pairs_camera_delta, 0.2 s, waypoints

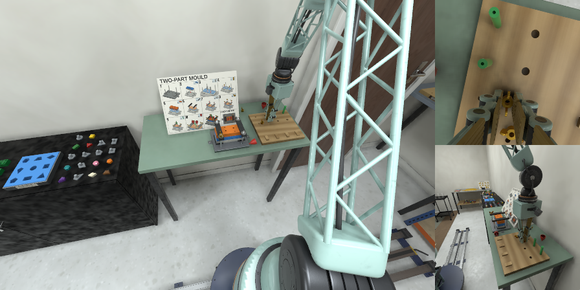R 308 -167 1032, 0 64 77, 30 73 -62, 17. Camera 726, 0 -64 -76

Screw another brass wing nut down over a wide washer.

position x=-1 y=-4 z=-5 rotation rx=+0.1 ry=+0.0 rz=+0.0 grip=-8
